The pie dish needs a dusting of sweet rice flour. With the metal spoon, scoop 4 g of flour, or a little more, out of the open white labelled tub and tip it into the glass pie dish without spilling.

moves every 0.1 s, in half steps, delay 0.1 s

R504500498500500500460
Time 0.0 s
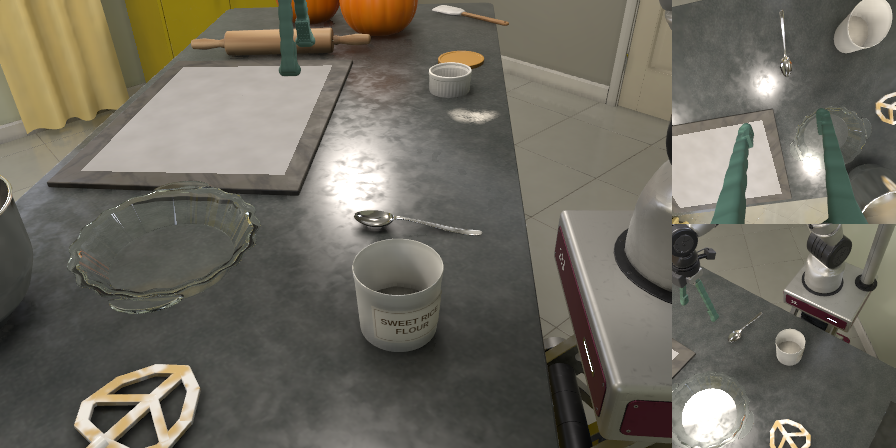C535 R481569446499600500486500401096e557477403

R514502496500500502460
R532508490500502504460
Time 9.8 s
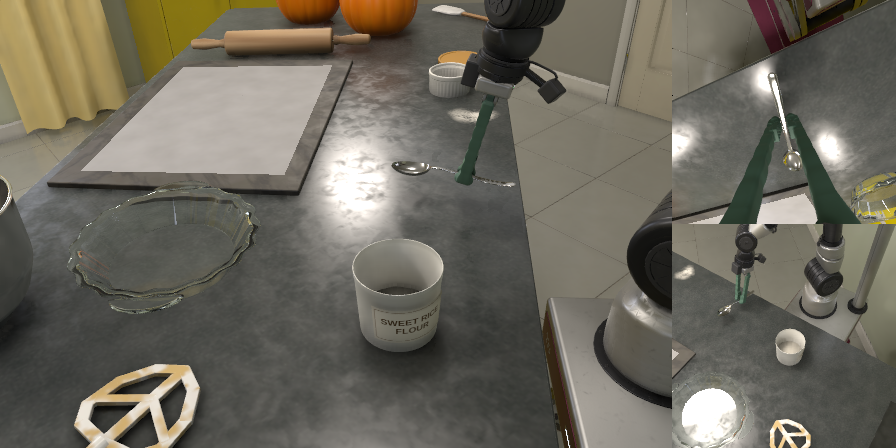C535 R539618448479597508465500406007e597504383

hold
hold
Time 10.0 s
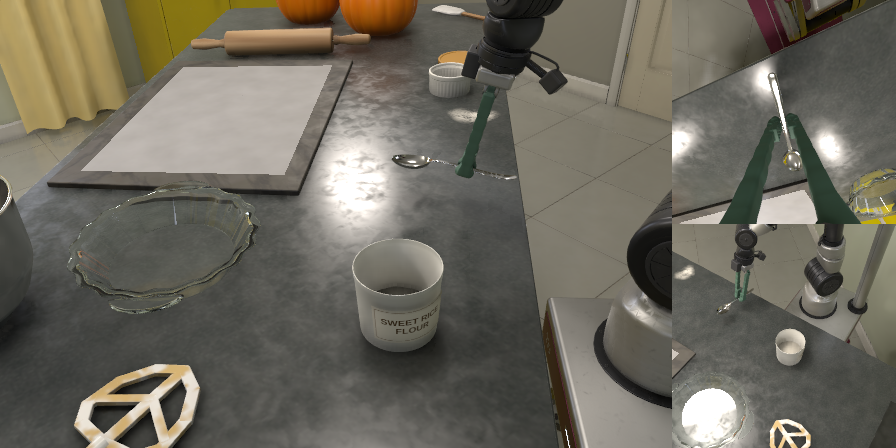C535 R539615448479598508465500406007e598504382

hold
R502490488496502496500
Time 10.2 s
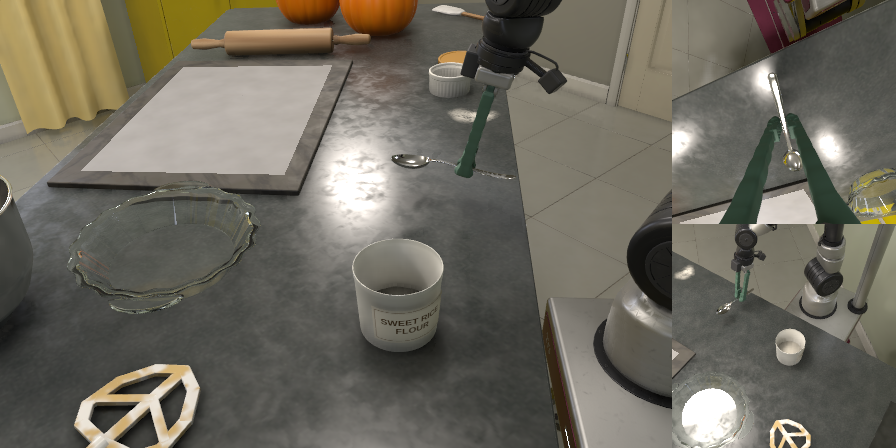C535 R539615448479598508465500406007e598504382

R498478468492508490500
R493466446488514484500
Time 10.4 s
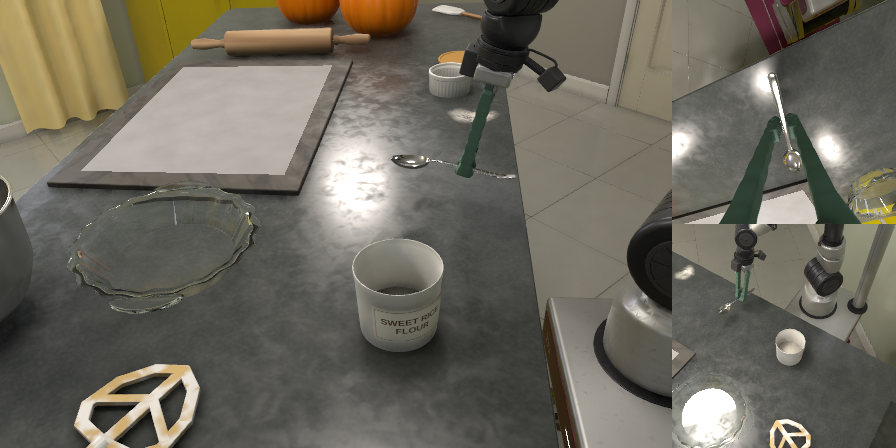C535 R538614446481598506464499407007e598504381

R489458432482516480500
R489454426480518478500
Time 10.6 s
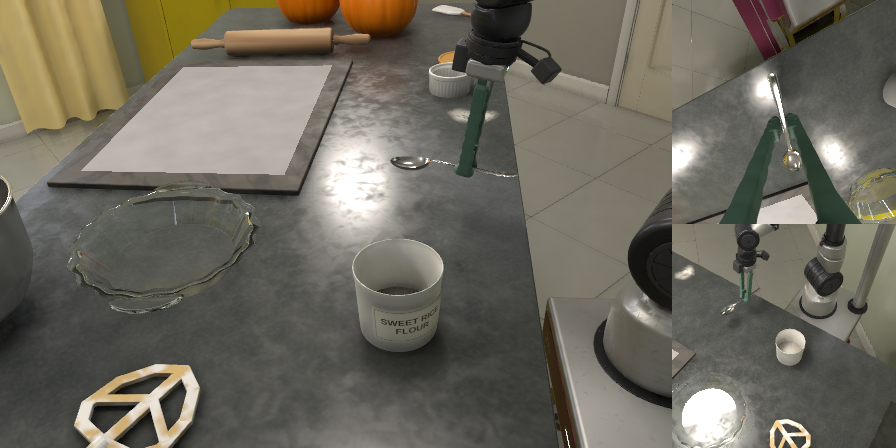C535 R537609437490599501457496410007e599504379

R487452424478518478500
R487452422478520478500
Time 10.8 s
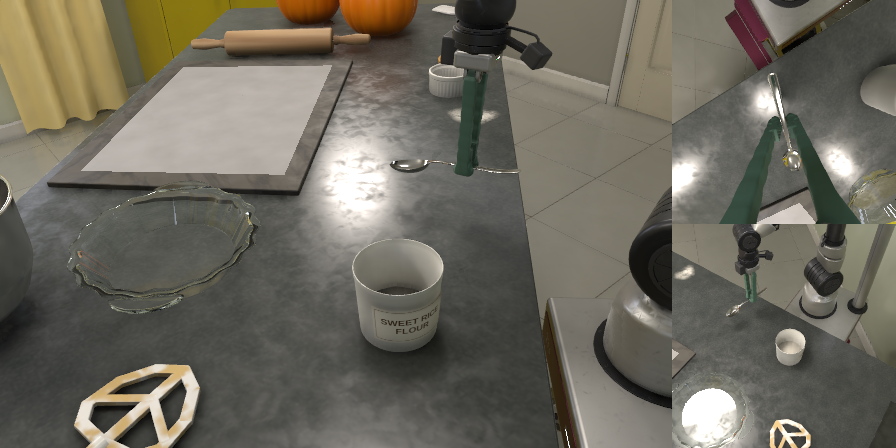C535 R535604429498600494450494413007e599504379

R487452422478520478500
R487452422478520478500
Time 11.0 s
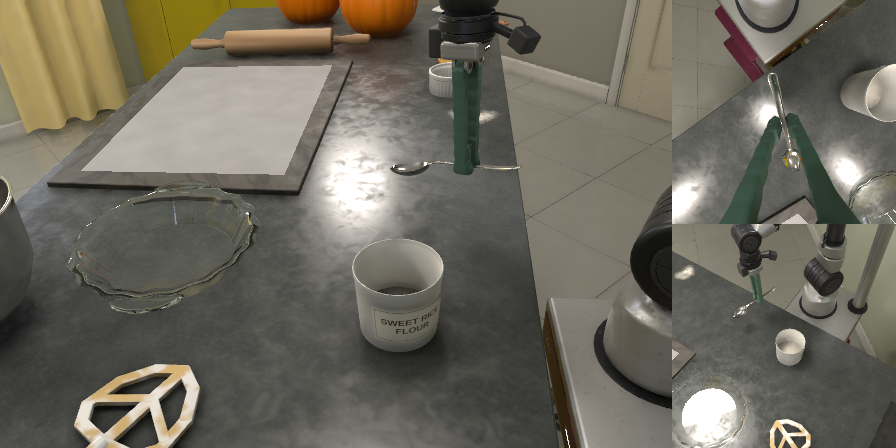C535 R534600423504599488445492417007e599504379

R487452420476520478500
R485452420476518478500
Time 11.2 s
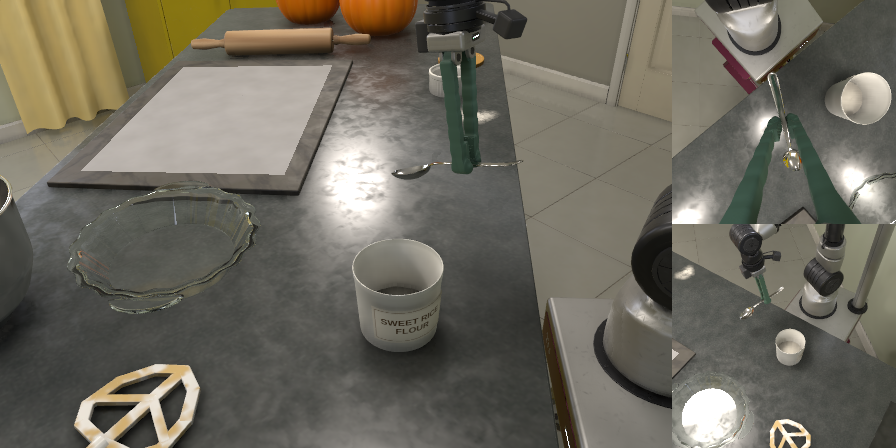C535 R532594412512597478437491423007e596504380

R485452422478518478500
R485454422478520478500
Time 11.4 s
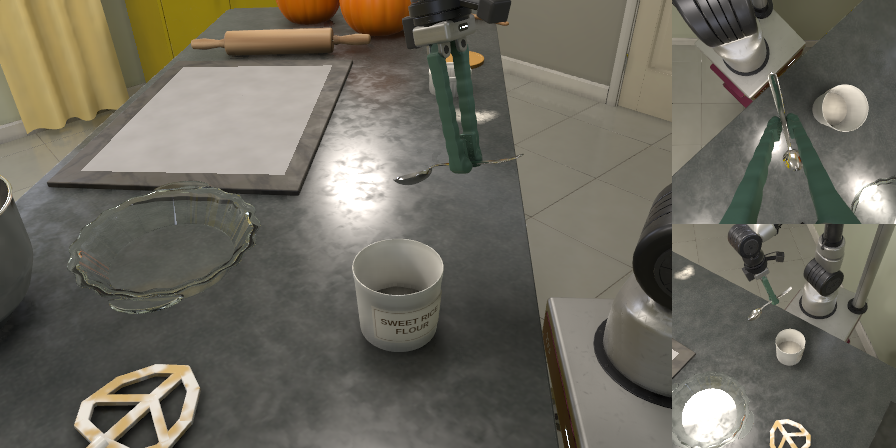C535 R530589404518594470431491428007e594504381

R485456422476520478500
R483464426476520478500
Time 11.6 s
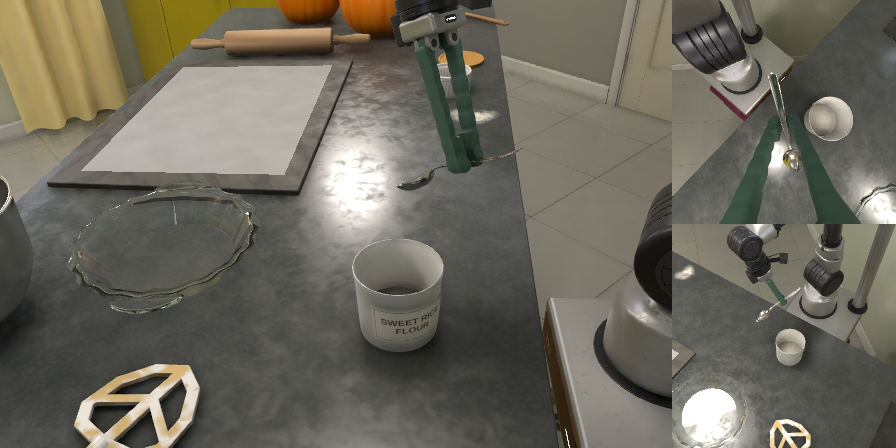C535 R528584396523589461425491434007e591504383

R481472428478520478500
R479480430478520478500
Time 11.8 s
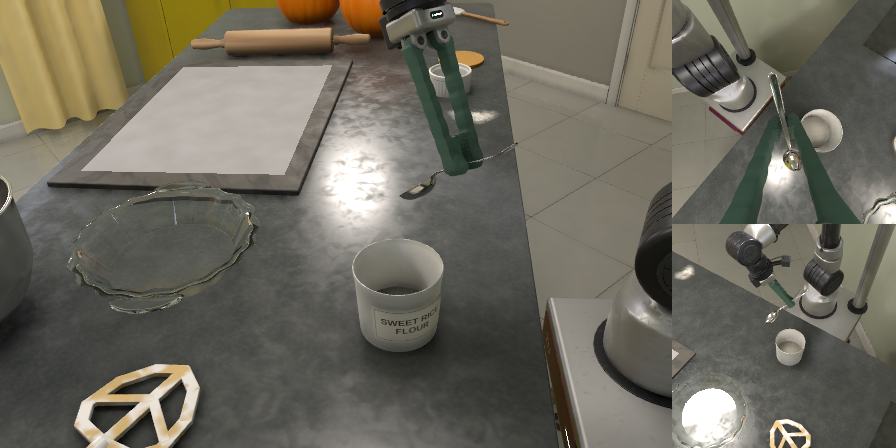C535 R527582390526585455421492439007e589504383

R479488432478520478500
R477494438478520480500
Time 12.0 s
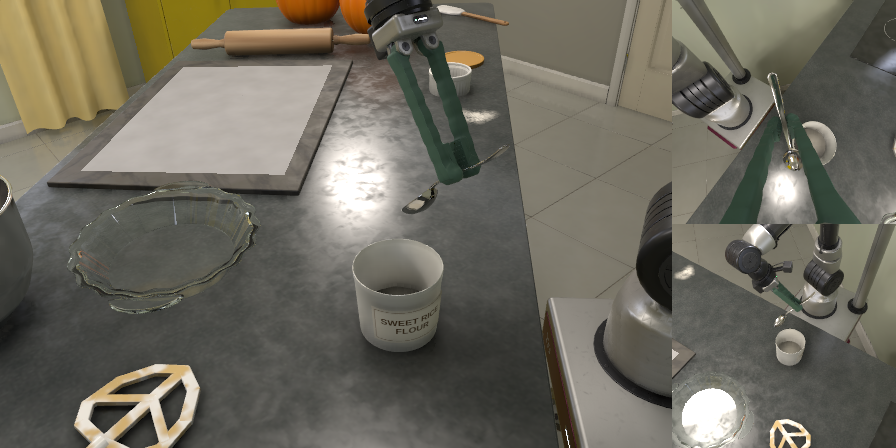C535 R523580381530577445415495447007e584505386

R477496444480520480500
R483498456484516484500
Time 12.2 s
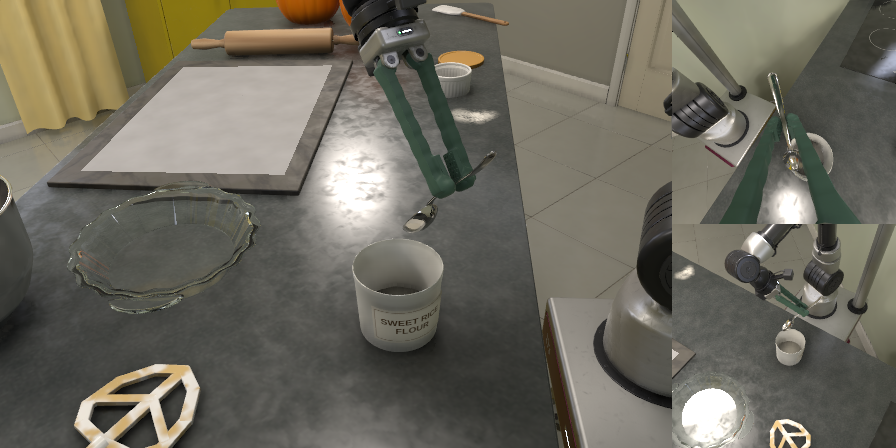C535 R521580374532571437411498453007e580505387

R490498470490510490500
R498498484494506496500
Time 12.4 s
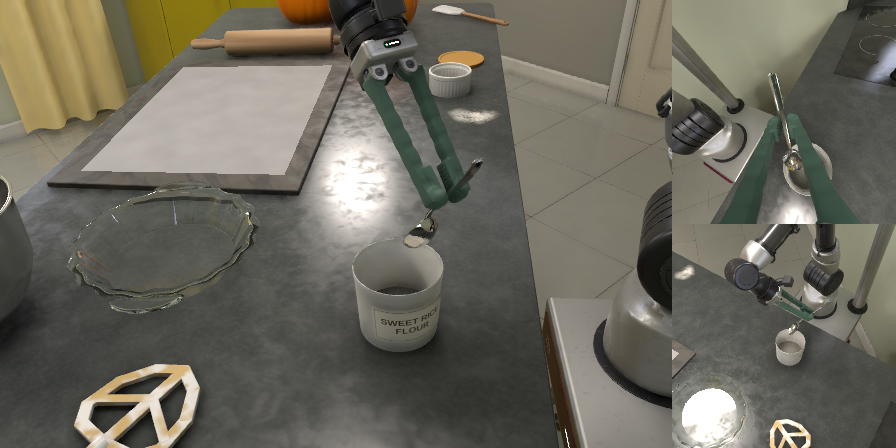C535 R519580371532566433410500457007e578506388

hold
hold
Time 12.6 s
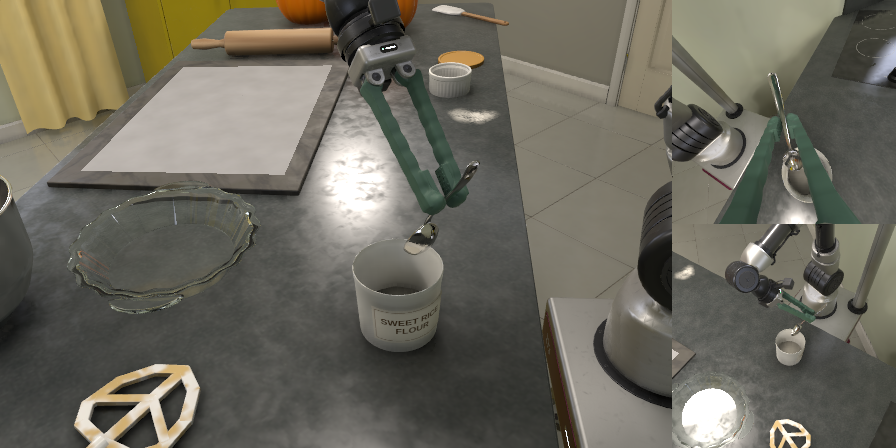C535 R519580370532565432409500458007e577506388

hold
hold
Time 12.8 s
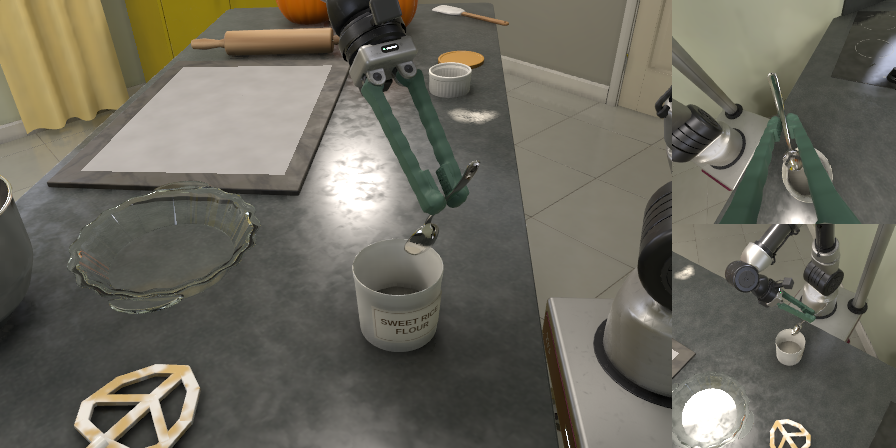C535 R519580370532565431409500458007e578506388

R496518498496500498500
R490540496490500496500
R484556494486500494500
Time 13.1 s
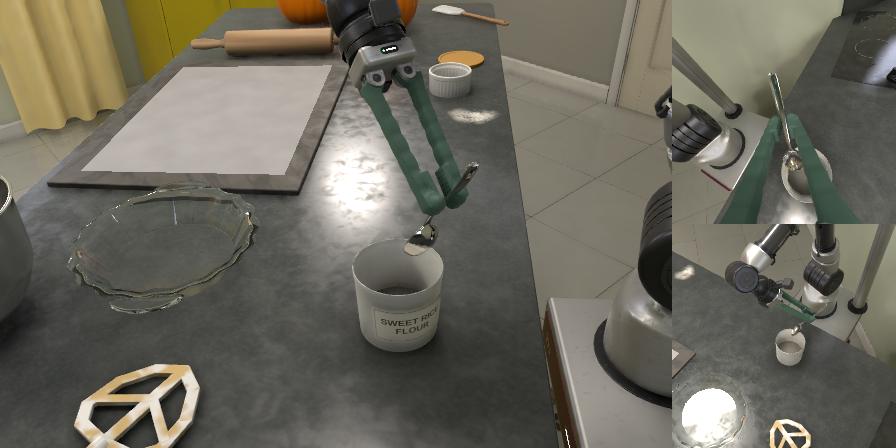C535 R518581370532565431409500458007e576506389

R484560494486500494500
R490554496488500494500
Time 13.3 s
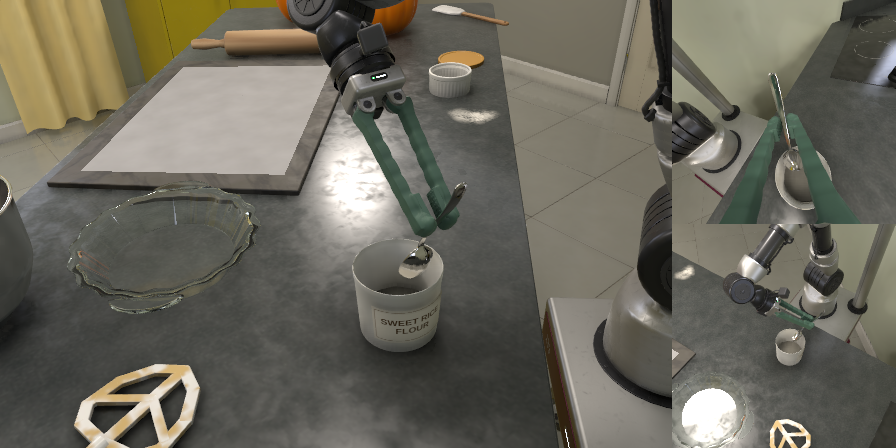C535 R516587370534560427409500458007e570508392

R494546500492502496500
R500540502496502500500
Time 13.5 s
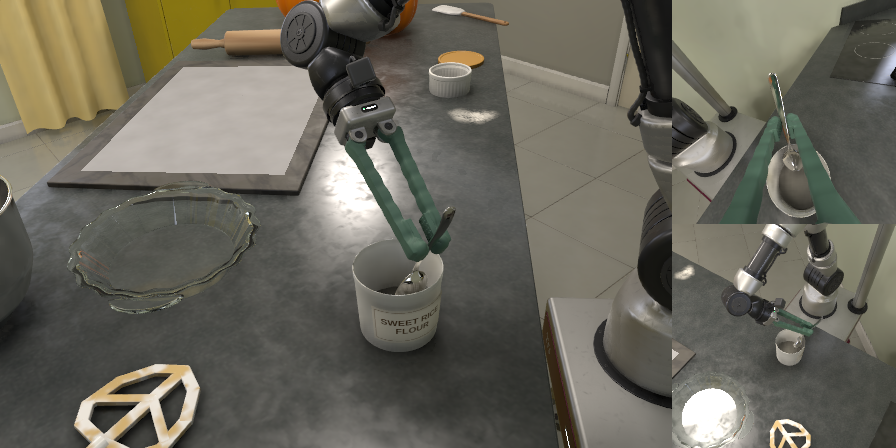C535 R514595369536554424409500458007e561511397

R502536504
R498528510508500504500
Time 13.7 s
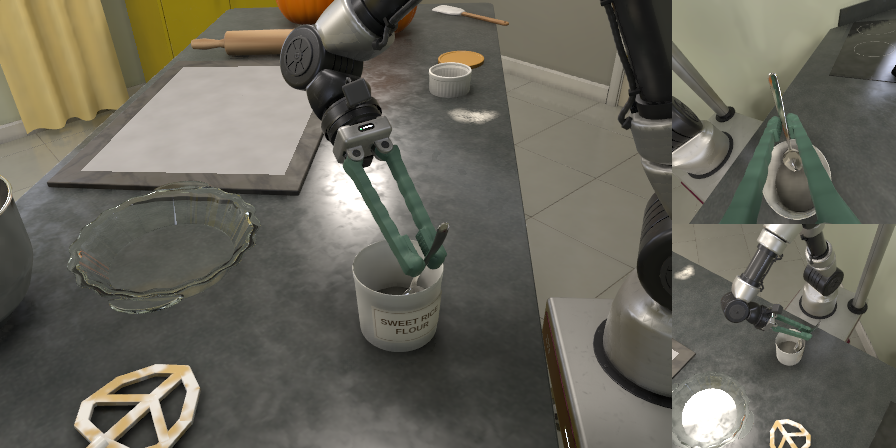C535 R514598369535553423409500458007e560512397

R496522514516500508500
R496514516524500512500
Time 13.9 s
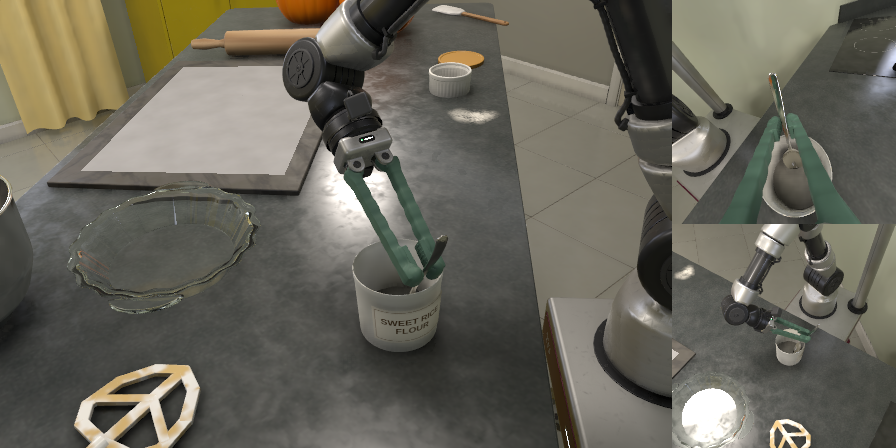C535 R513602371534556425409500458007e560512397

R496512518526500512500
R492512520524500512500
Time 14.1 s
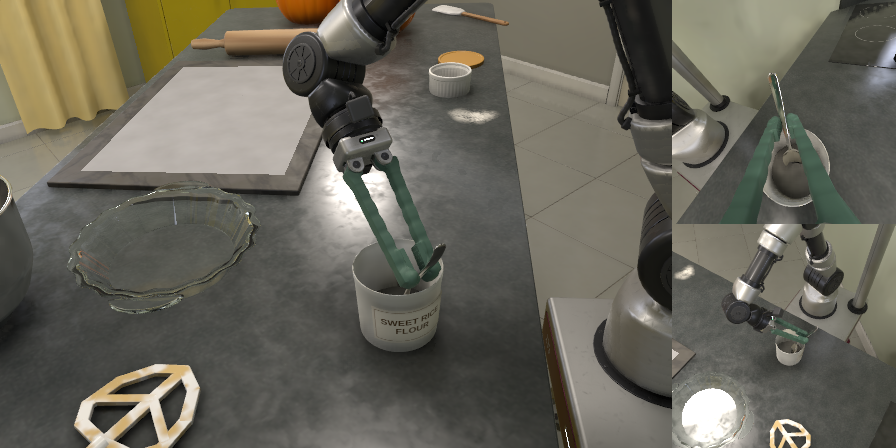C535 R513604372532564430409500458007e563511395

R494510520524500512500
R500502506526500512500
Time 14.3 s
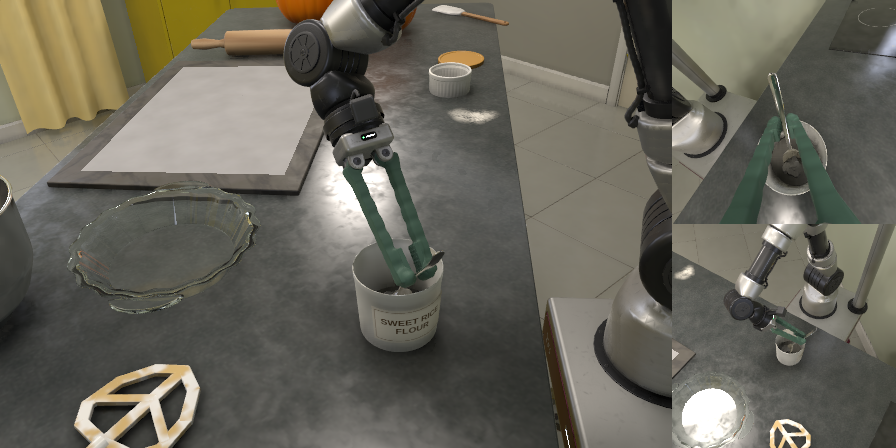C535 R512605374530570435409500458007e564510394

R508494490528500514500
R512490482530500516500
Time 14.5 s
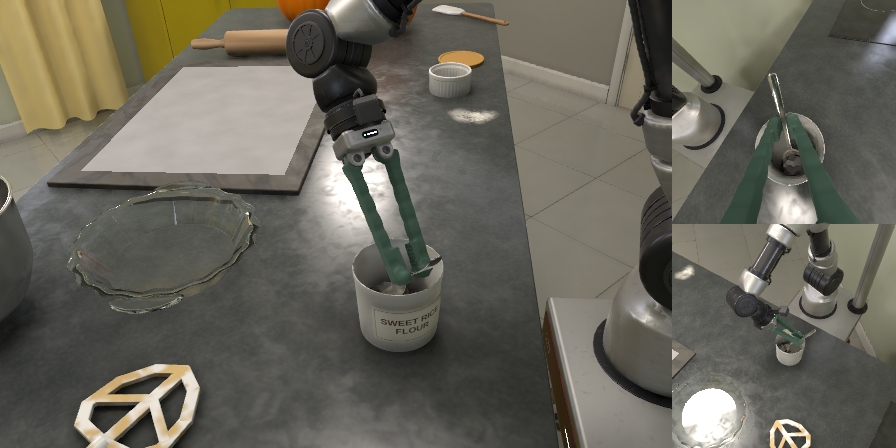C535 R511606375527577441409500459007e567509392

R512490482532500516500
R512494482532500514500
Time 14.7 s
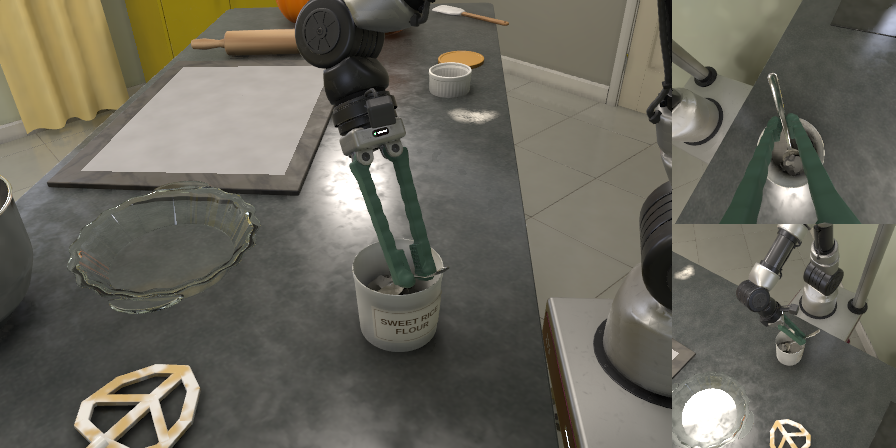C535 R513605373521586453409499459007e578506385

R510498482532500514500
R510500486530498514500
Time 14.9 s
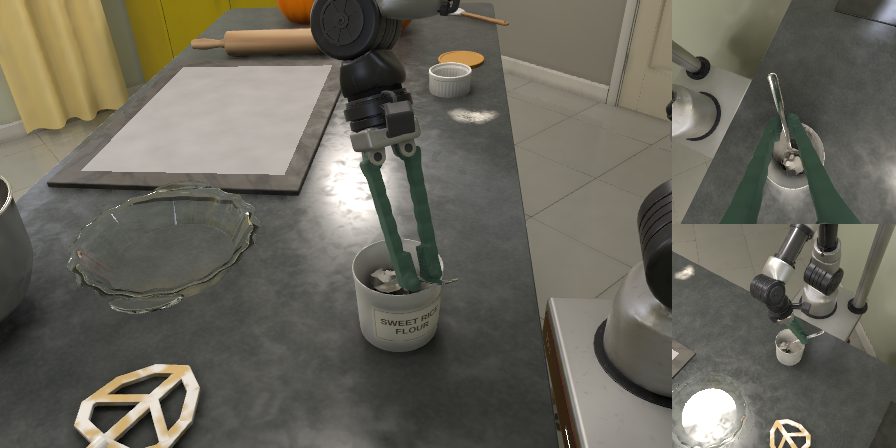C535 R513605371517592464409500459007e585505382

R510502488532498516500
R508502490532500516500
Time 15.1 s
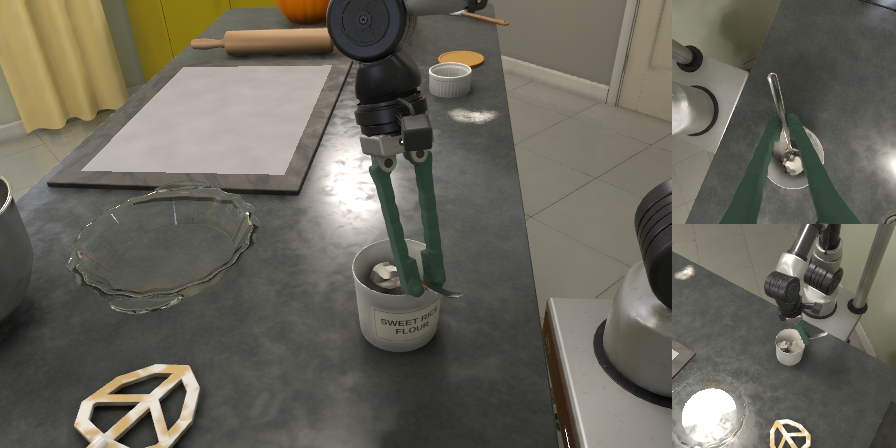C535 R514605370513595472409500458007e587504381

R506500490532500516500
R506498492530500514500
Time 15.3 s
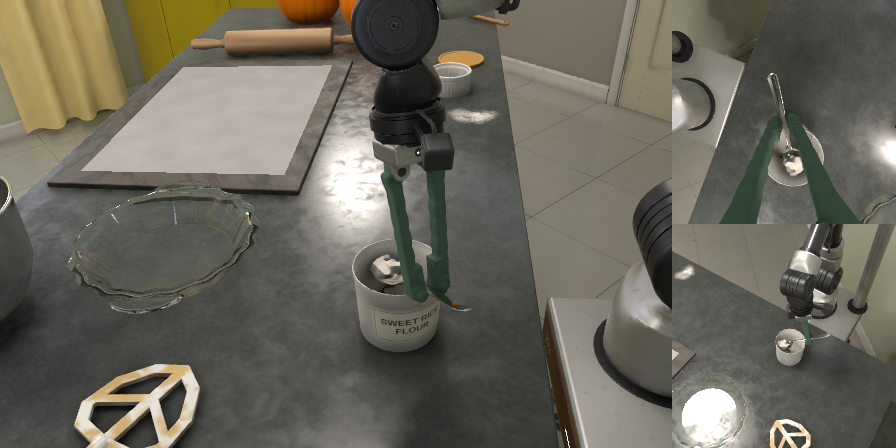C535 R515606368506599487409500458007e595504379

R506496494530500514500
R506492494532500516500
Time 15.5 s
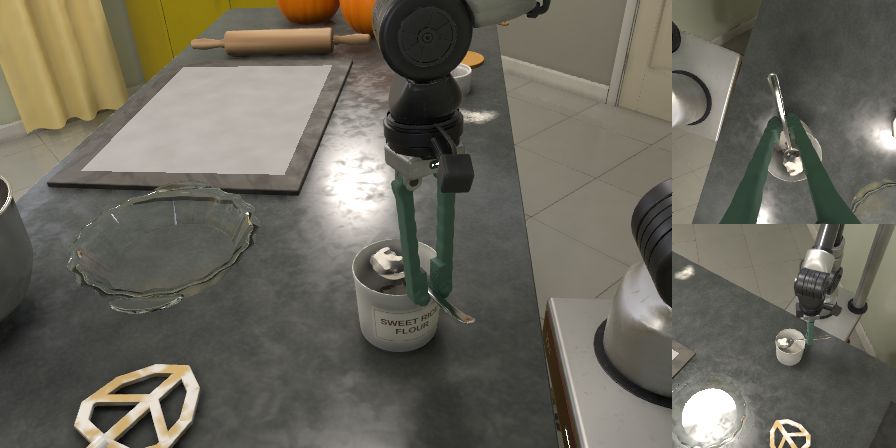C535 R515606368502600495409500458007e596504378

R506488494530500516500
R504490494524500512500
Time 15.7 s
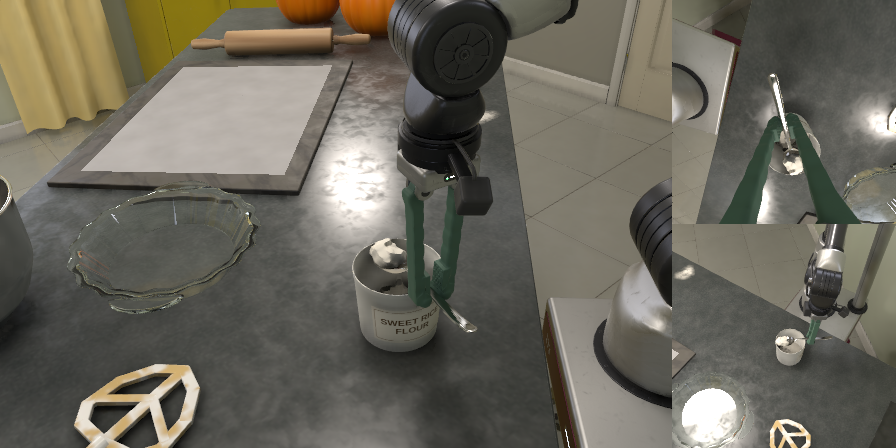C535 R515605367497600507409500458007e600504377

R504492496516500508500
R502494498508500504500
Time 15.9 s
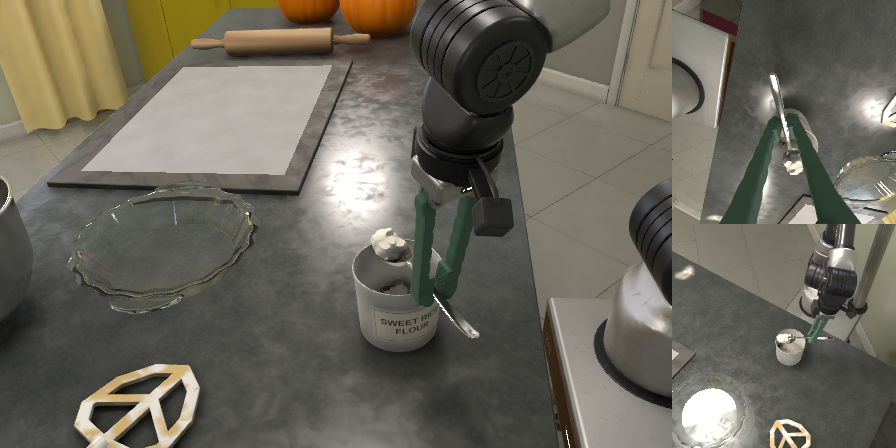C535 R516604366492598517409500458007e601504377

hold
hold
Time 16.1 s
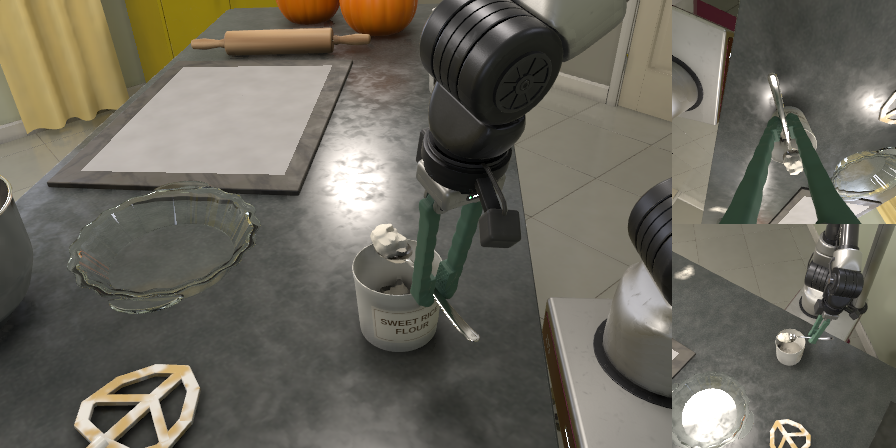C535 R516604366490597520409500458007e602504377

hold
R504498500
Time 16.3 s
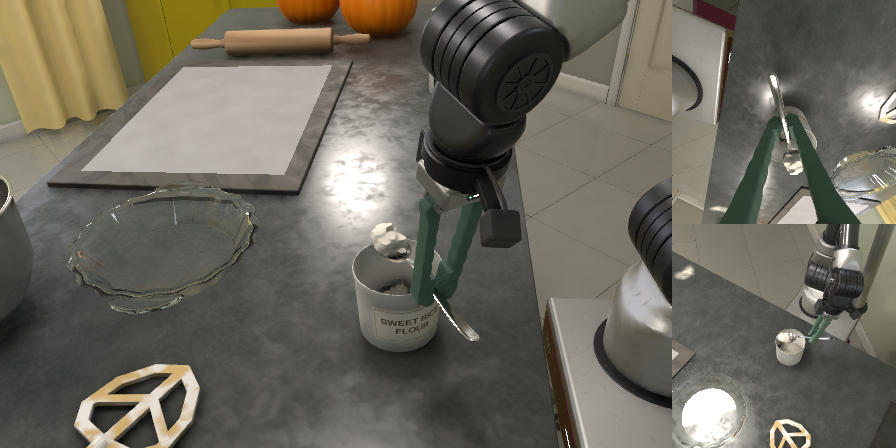C535 R515604366490597520409500458007e602504377

hold
R504496500
hold
